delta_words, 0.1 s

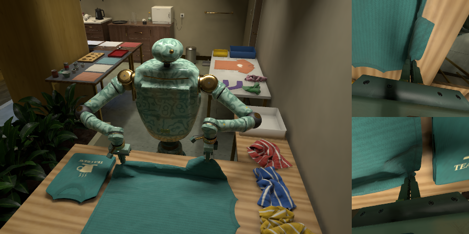R -302 912 1045, 3 99 16, -99 0 16, 4. L 168 849 985, 0 100 0, 16 0 99, 5. Base. Camera 1801, 0 51 86, 100 0 0

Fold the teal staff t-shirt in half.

R left 3 up 4 near 16 tipaway 2 close 4 L left 6 up 7 near 35 tipaway 0 open 1 B500500500
